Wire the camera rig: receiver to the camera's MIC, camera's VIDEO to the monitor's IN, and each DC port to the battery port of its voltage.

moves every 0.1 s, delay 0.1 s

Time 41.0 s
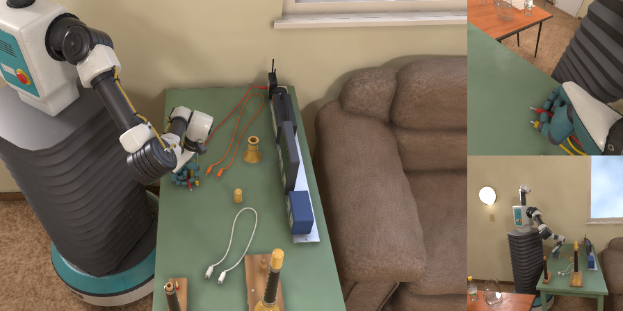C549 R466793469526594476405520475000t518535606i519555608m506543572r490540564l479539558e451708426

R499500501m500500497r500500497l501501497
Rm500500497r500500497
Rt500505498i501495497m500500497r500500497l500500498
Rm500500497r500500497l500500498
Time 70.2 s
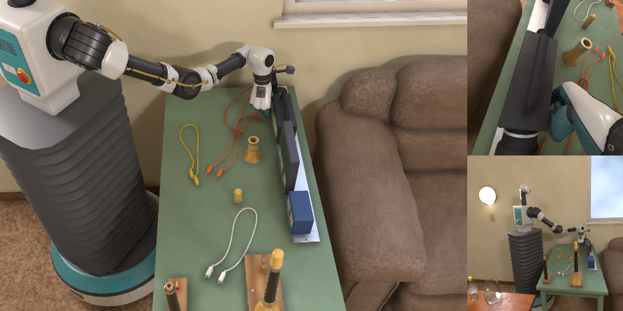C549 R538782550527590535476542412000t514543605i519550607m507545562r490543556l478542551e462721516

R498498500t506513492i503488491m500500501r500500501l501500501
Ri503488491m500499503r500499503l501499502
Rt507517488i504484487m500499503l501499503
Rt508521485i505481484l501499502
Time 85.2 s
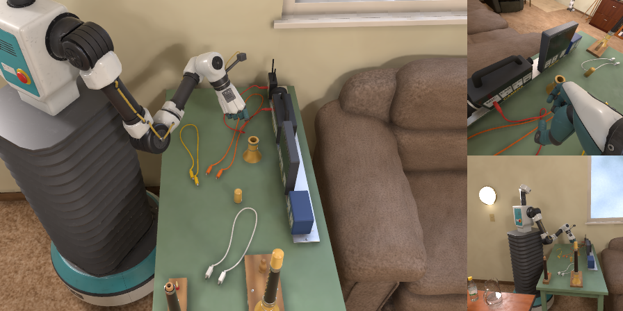C549 R510765528521592533551518416025t516519607i516574608m506544574r490540566l478539559e438742473

R489492488493486501500
R492494492495489500500
R494495494497493500500
R496497498498496500500
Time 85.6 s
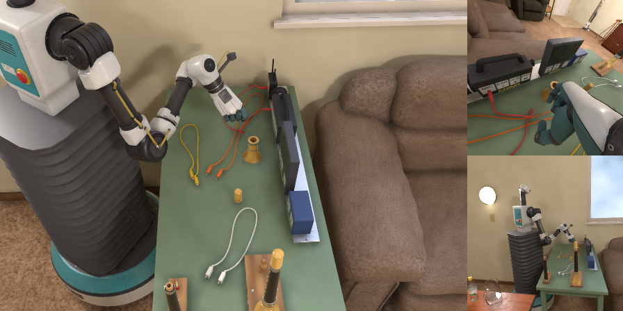C549 R506763524515595528566511426025t516519607i516574608m506544574r490540566l478539559e438741466

hold
R499499501
hold
hold
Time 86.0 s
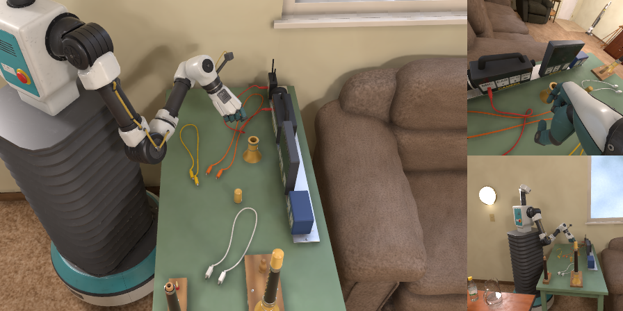C549 R505763523514595527568510427025t516519607i516574608m506544574r490540566l478539559e438741466

hold
B500499499
B497495491
B492488476
B486480461
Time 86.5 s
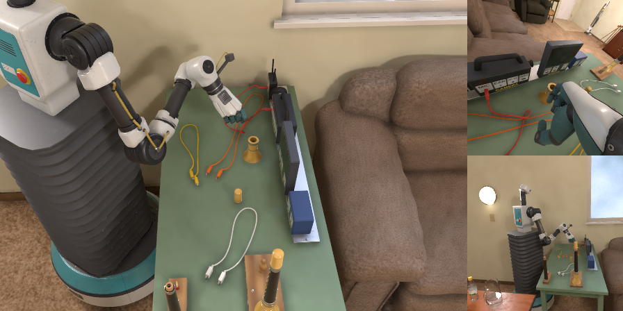C549 R507763517515595526565510425025t516519607i516574608m506544574r490540566l478539559e438741461

B482474450
B480471444
B479470441
B479471443
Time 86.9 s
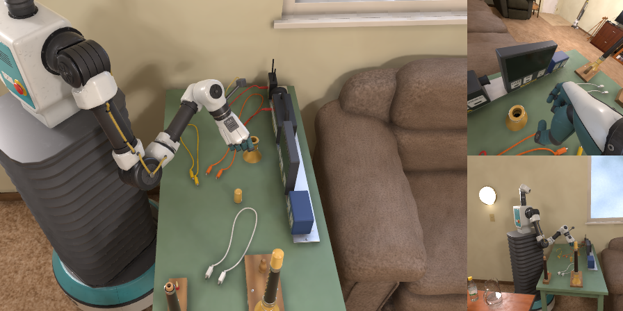C549 R513763475520595523551511414025t516519607i516574608m506544574r490540566l478539559e435741436

B482475452
B487481462
B492488476
hold
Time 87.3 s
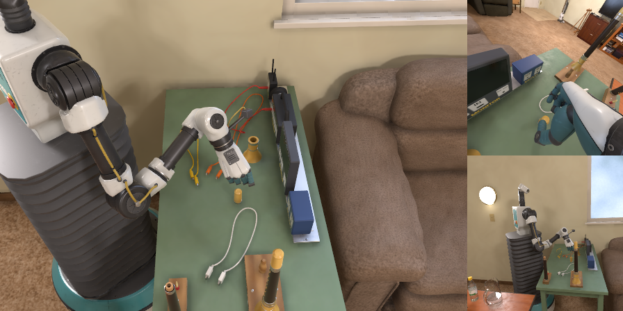C549 R512762453522595522542511410025t516519607i516574608m506544574r490540566l478539559e431741420

hold
hold
hold
hold
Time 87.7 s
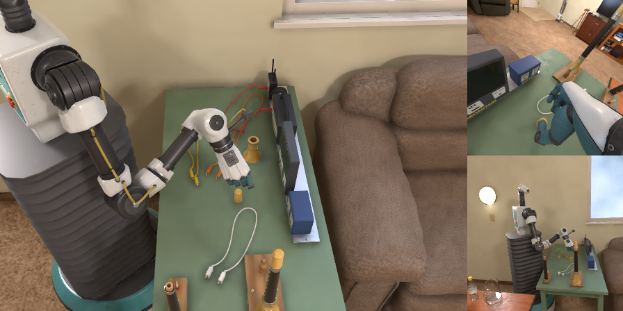C549 R513762454522595521542510410025t516519607i516574608m506544574r490540566l478539559e431741420

hold
hold
hold
hold
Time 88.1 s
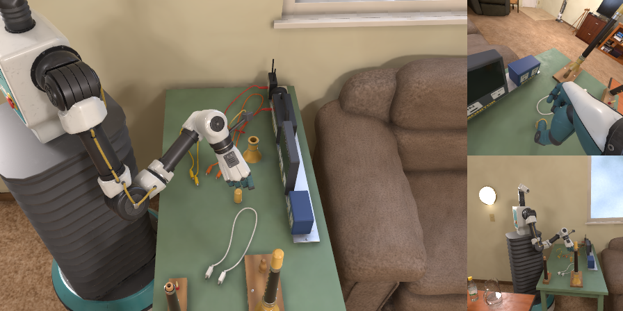C549 R513763453522595521542510410025t516519607i516574608m506544574r490540566l478539559e431741420

R496503500498496500500
R492509498496492500500
R487515496495487501500
R485517495494484501500
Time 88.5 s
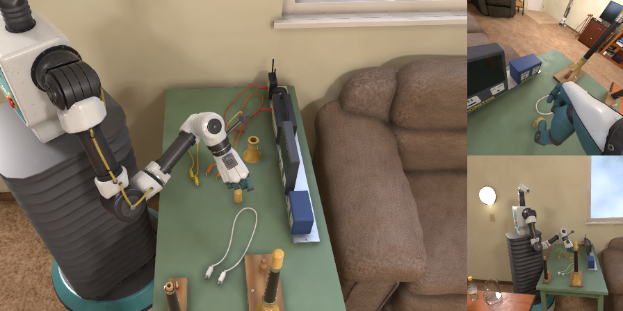C549 R509767452518597519554506416025t516519607i516574608m506544574r490540566l478539559e426741417

R485517495493484501500
R487515496494487501500
R491511498496491500500
R494508499497493500500
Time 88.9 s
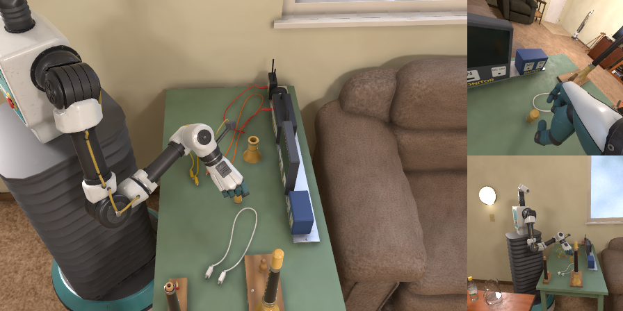C549 R505773450515598514566501425025t516519607i516574608m506544574r490540566l478539559e418741413

R497503500
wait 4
R499499501
R500500502
R506506507
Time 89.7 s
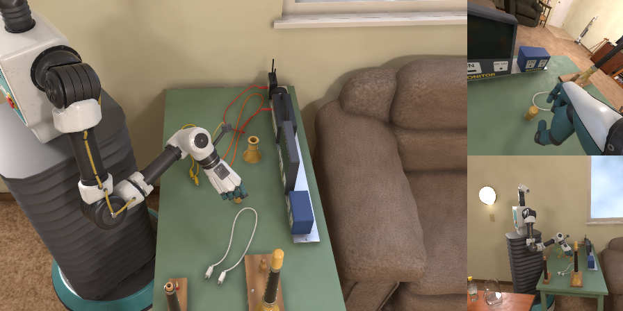C549 R504774450515598514568500427025t516519607i516574608m506544574r490540566l478539559e417741413

R512512511
R511519510
R506522506
R501520502
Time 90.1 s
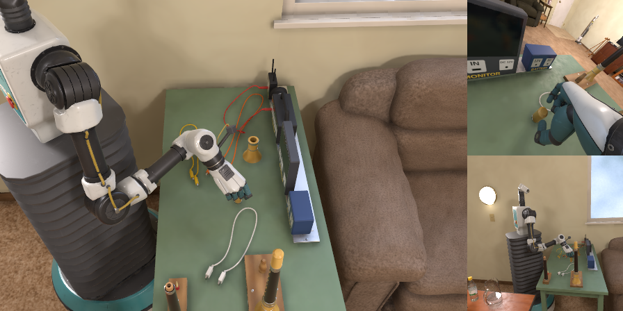C549 R508782453514598513568500427025t516519607i516574608m506544574r490540566l478539559e418743419

R499513501
R499506500
hold
R500499501
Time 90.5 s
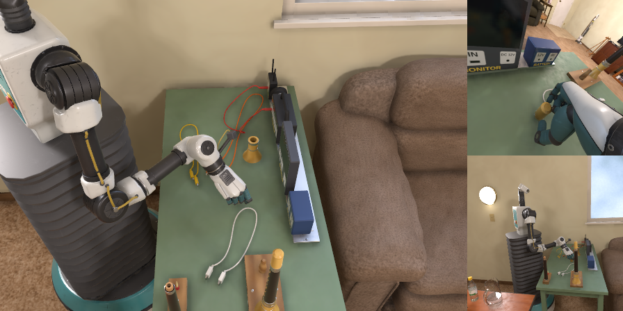C549 R508785453515598514568500427025t516519607i516574608m506544574r490540566l478539559e417744420

hold
hold
R499499501
hold
hold
R500499501
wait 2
R499499501
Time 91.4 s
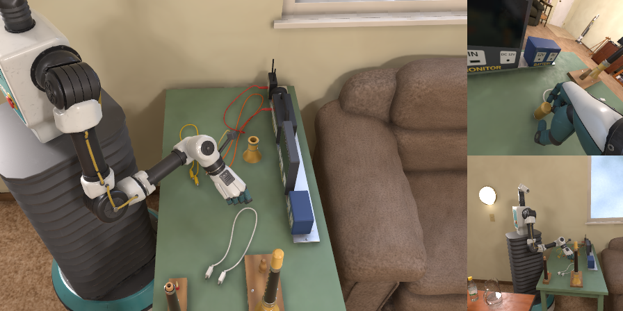C549 R508786453515598514568500427025t516519607i516574608m506544574r490540566l478539559e416744420

hold
Rt501504500i501495500
hold
Ri501495500
Rt500503500i500495500
Ri500495500
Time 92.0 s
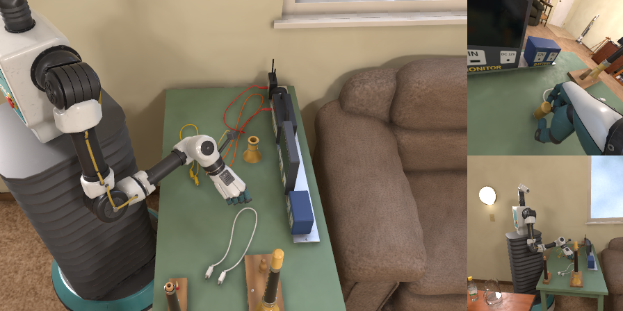C549 R508786453515598514568500427018t517523607i517569608m506544574r490540566l478539559e416744420

Rt500503500i500495500
Rt501503500i501495500
Rt501503500i501495500
Rt501503500i501495500
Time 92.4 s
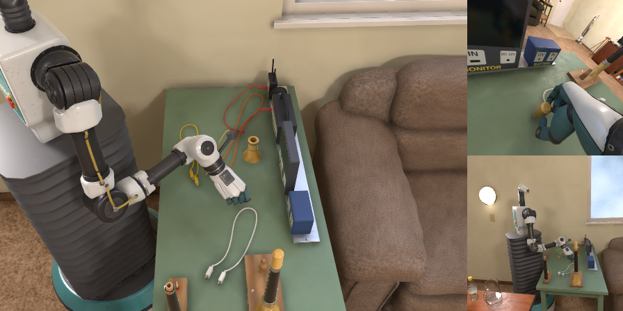C549 R508786453515598514568500427011t518527607i518562608m506544574r490540566l478539559e416744420

Rt500501500i500499500
Rt500501498i500498498m500500499r500500499
R500499501t500504497i501496497m500500497r500500497l501500497
hold
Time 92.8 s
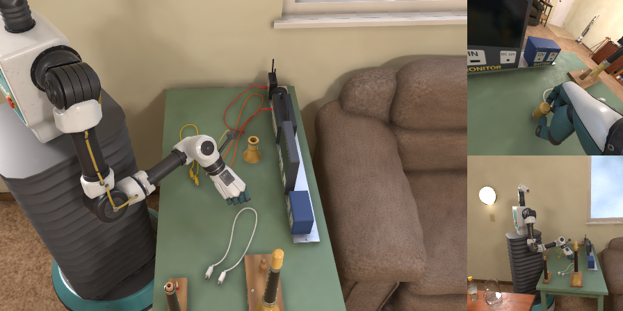C549 R508786453515598514568500427010t518528606i518562608m506544573r490540565l478539559e416744420

Rt500504499i501494498m500500497r500500497
Rm500500497r500500497l501500498
Rm500500497r500500497l500500498
Rm500500497r500500497l500500498
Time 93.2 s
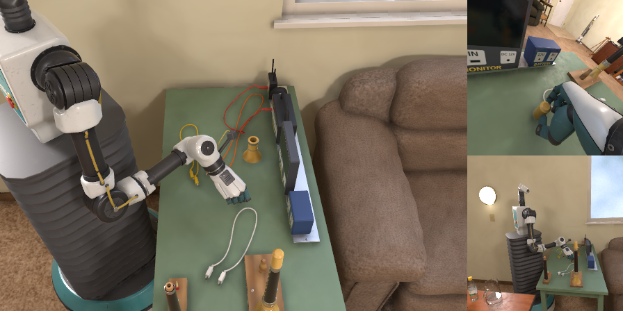C549 R508786453515598514568500427009t518529607i518562608m506544569r490540561l479540555e416744420

Rm500500497r500500497l500500498
hold
R500497501m500500497r500501498l500501498
R500488500
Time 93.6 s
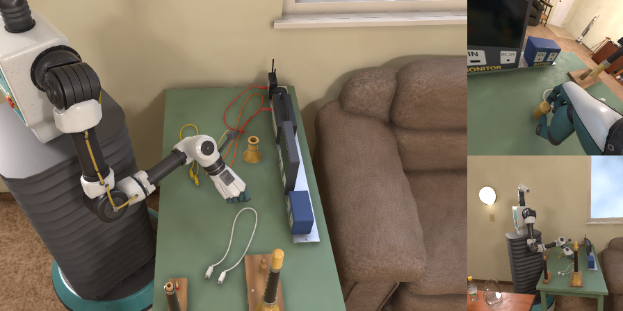C549 R508785453514598514568500427009t518529607i518562608m506544566r491540558l479540553e416744420

R502477497
R508473485m500501498r499501499l500501499
R516475471
R522484460
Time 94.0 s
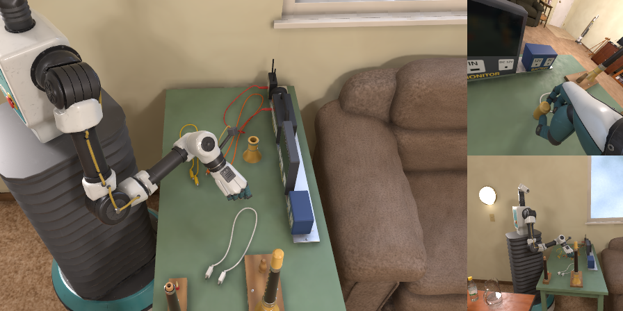C549 R511777447515598514568500427009t518529607i518562609m506545563r490541557l478541552e423739409

R524492455r500502499
R525497454
R525498454
R527498455t499504497
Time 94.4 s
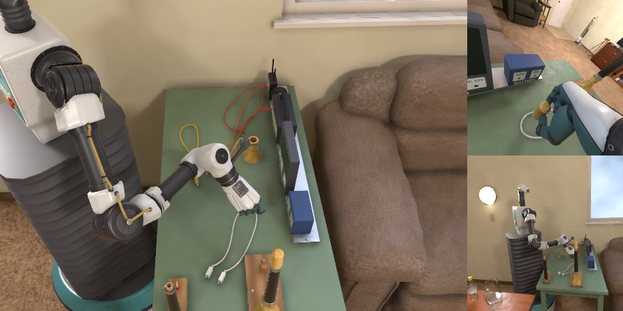C549 R520775431514598514568500427009t518529607i518562609m506545563r490543556l478541551e438715385

R529498456
R533497460
R536497465
R538497471
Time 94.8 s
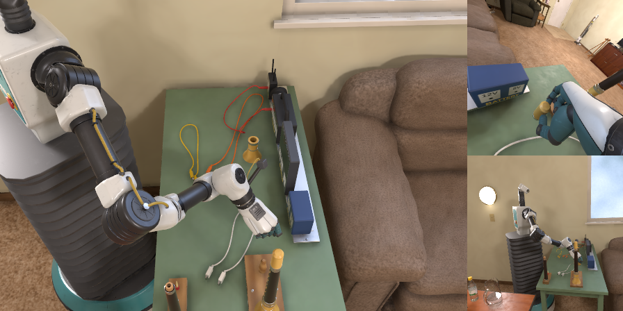C549 R534775411514598514568500427009t518530607i518562609m506545563r490543556l478541551e451694379

R537498476
R533499480
R529502484
R521509489
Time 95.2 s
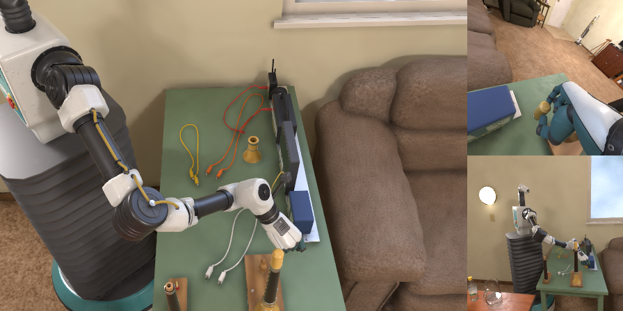C549 R547775403514598514568501427009t518530607i518562609m506545563r490543556l478541551e452703385

R513516494
R506519499
R501517501
R499513502
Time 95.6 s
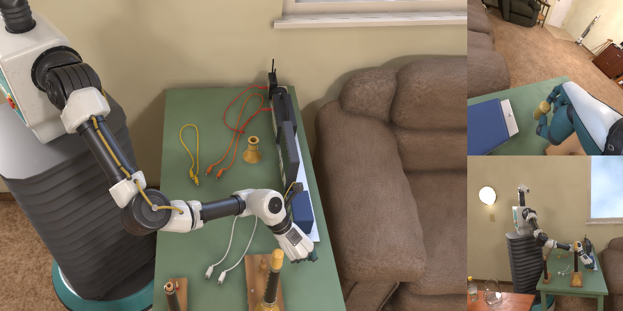C549 R552783400514598514568500427009t518530607i518562609m506545563r490543556l478541551e451714393

R499509501
R499504501
hold
hold
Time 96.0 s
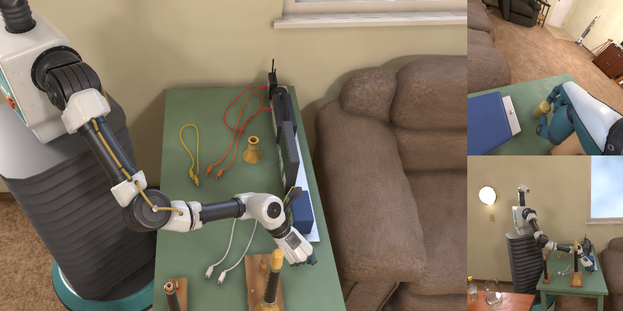C549 R552786400515598514568500427009t518530607i518562609m506545563r490543556l478541551e451717395

Rt500501499i501496498
Rt500501500i500499500
Rt500498500i500502500
Rt499495501i499505500
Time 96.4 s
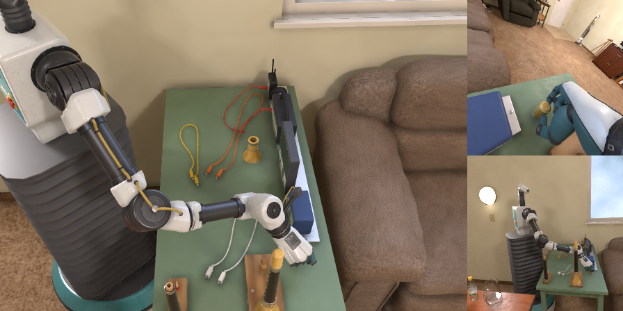C549 R552786400515598514568500427010t518529607i518563609m506545563r490543556l478541551e450717395

Rt499489501i499512499m500499503r500499502l500499502
Rt499492499m500499506r500498504l500499504
Ri499506499r500499503l500499503
Rt500500499m500500506r500499506l501498503
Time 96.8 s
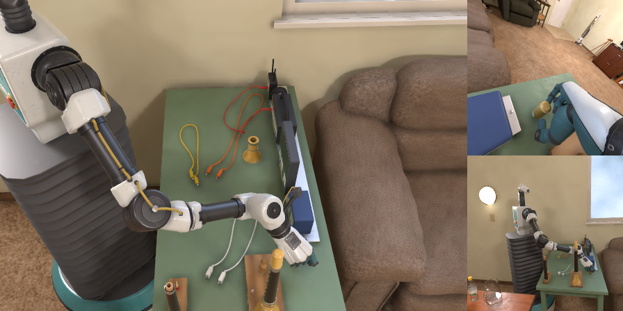C549 R552786400515598514568500427024t517520607i517574608m506544568r490541559l478540555e451717395

Rm500500506l501498503
Rr500499505l501499503
Rr500500502
Rm500500501r500500502l500500502
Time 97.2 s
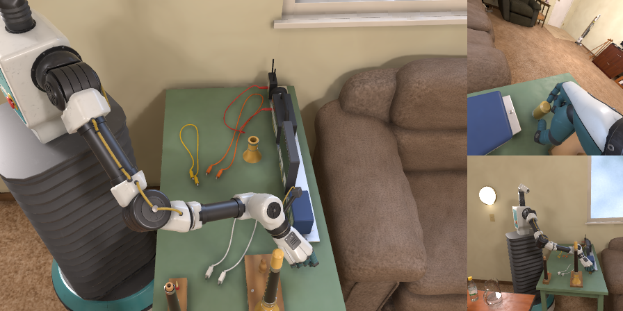C549 R552786400515598514568500427024t517520607i516574608m506544574r490540565l479539558e451717395

hold
Rl500500501
hold
hold
R500497500
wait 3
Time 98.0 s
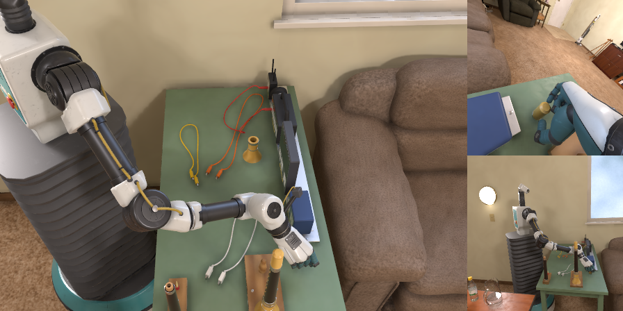C549 R553785400515598514568500427024t517520607i516574608m506543574r490540566l478539559e451717395

R499486501
R498473500500499501500
R496465500497495504500
R492465501495490509500
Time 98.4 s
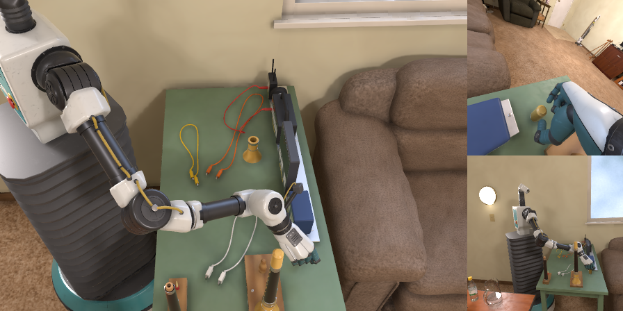C549 R552777400512598513570500429024t517520607i516574608m506543574r490540566l478539559e452708388

R487473502492483515500
R484482502490479519500
R482489501490476521500
R482491501491476521500
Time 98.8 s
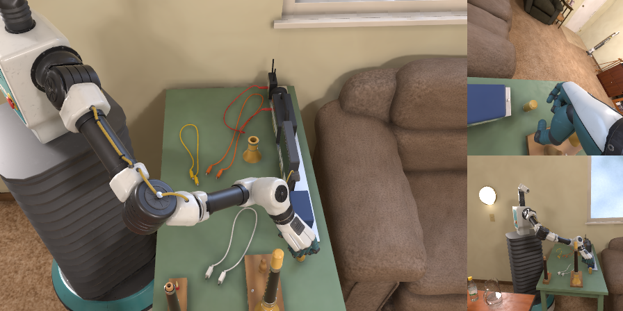C549 R544770400483599498587514453024t517520607i516574608m506543574r490540566l478539559e458692383

R482492501492475521500
R481494502493474520500t500504500i500496500
R481496502495473520500t500503499i500498499r500500499
R481497501496473519500t500503500i500496500r499500500
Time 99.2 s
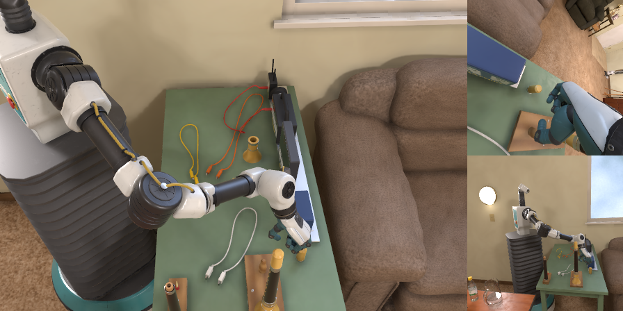C549 R537768400461590479592536484020t517523606i517571607m506543574r490540566l478539559e460689384

R480498501498472519500t500501500i500499500r500500499
R480499501499472519500t500501500i500498500r500500501
R480500501499472519500i500498500r501500500
R480500502500472518500t500499500i500500501r500500501
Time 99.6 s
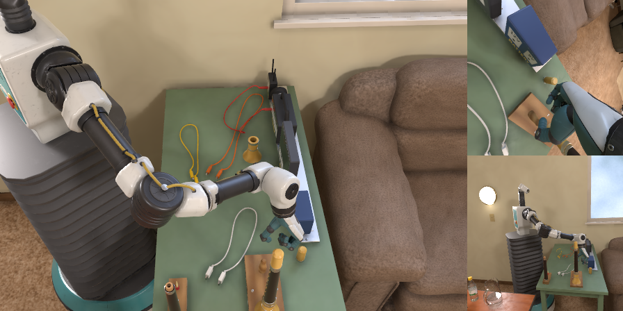C549 R530768399451579462581557514017t517524606i517569607m506543574r490540566l478539559e461693386

R480500502501472518500t500502500i500498500r500500499
R479500501502471517500t500501500i500501500r499500500
R479501501504471517500
R479501500506471516500t500499500i500501500
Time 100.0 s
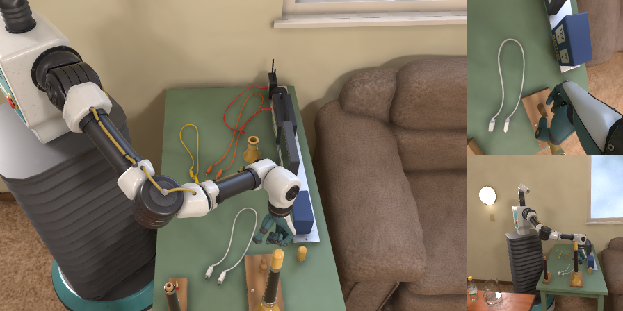C549 R522768399452568445554572543017t517525606i517570608m506543574r490540566l478539559e460696387

R479502500508472515500
R478501500510472514500
R479501500511472514500
R479501500512472514500
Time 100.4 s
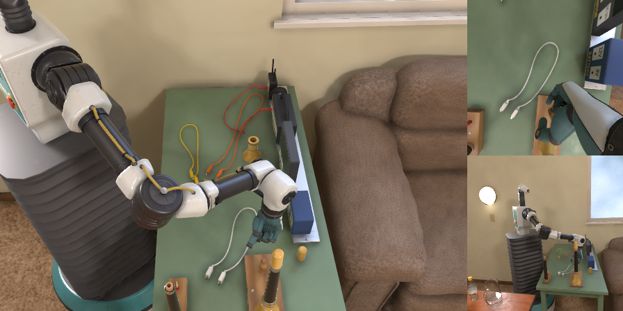C549 R513770399464568436510571570018t517524606i517570608m506543574r490540566l478539559e460693385

R479501499512472514500
R480501499512472514500
R480502499513473513500
R479503499515473512500
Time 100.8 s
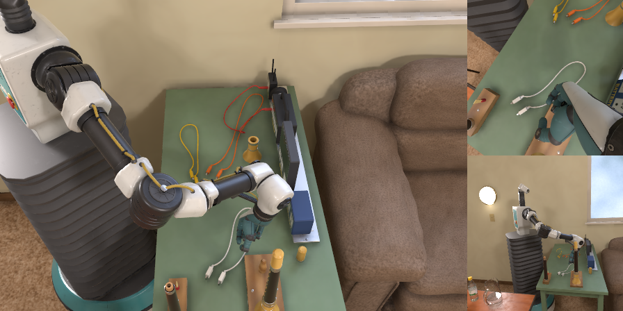C549 R506772398476574437469556577018t517524606i517570608m506543574r490540566l478539559e460691384

R479504498516473512500
R479505498517474511500
R480507498518475511500
R481506497519475510500
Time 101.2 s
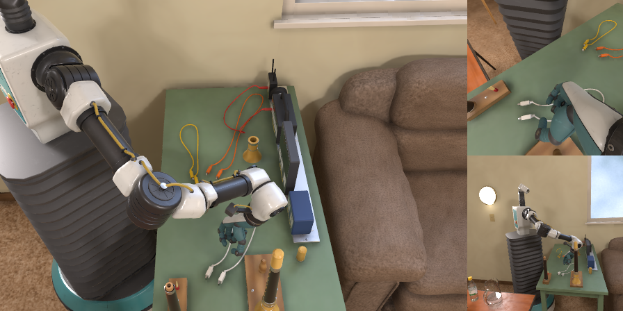C549 R499775398485583447439534571018t517524606i517570608m506543574r490540566l478539559e460688383

R482507497519477509500
R484507497518479508500
R486506498516482507500
R488505499513486506500
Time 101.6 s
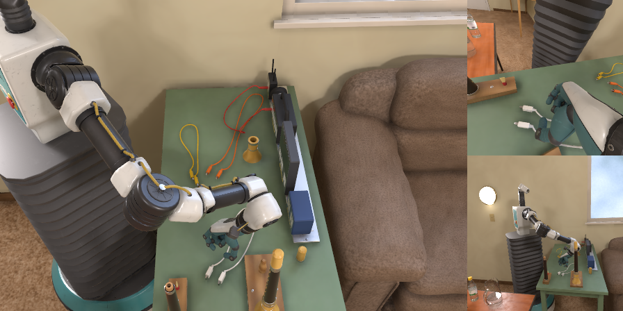C549 R492779397488594468415507553018t517524606i517570608m506543574r490540566l478539559e458689382

R491503499509489505500
R494501500506493503500
R496499500503496501500
R498498500
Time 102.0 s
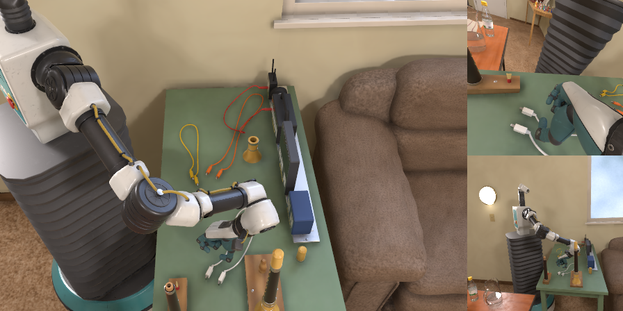C549 R490781397487596474411500546018t517524606i517570608m506543574r490540566l478539559e457692382

hold
hold
hold
R497503496498500497500
R494509491496499492500
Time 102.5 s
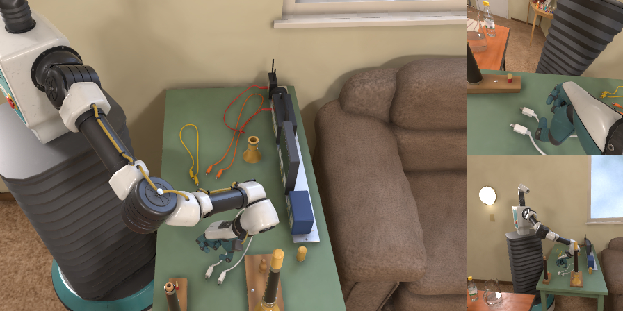C549 R490781397488596473411502545018t517524606i517570608m506543574r490540566l478539559e457691382

R491515485493498487500
R489518484492498485500
R490518488494499489500
R493515494497499493500
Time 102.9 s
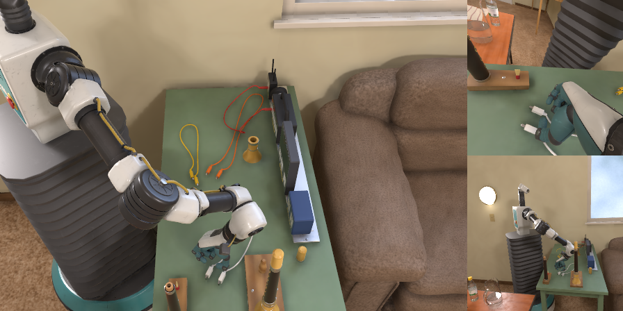C549 R487788391504593464412520542018t517524606i517570608m506543574r490540566l478539559e459680380

R496509498
R497502500
R496497502501500501500
R493496504501500503500
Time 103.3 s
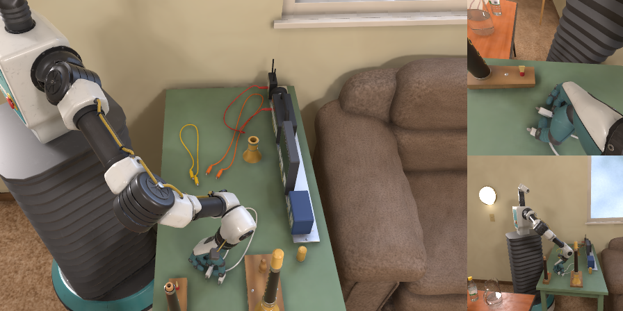C549 R486792390508593464412524542018t517524606i517570608m506543574r490540566l478539559e457683379

R492495504503500507500
R491495505505500510500
R492495504506500512500
R492495504506500513500
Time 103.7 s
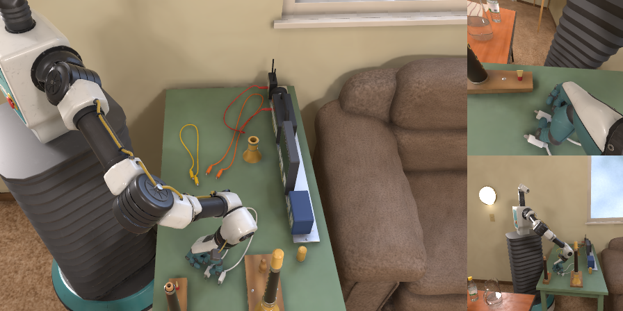C549 R483791391498595468410512542018t517524606i517570608m506543574r490540566l478539559e454688379

R491496505506500513500
R491497505505500513500
R492499504504500510500
R493500504503500507500
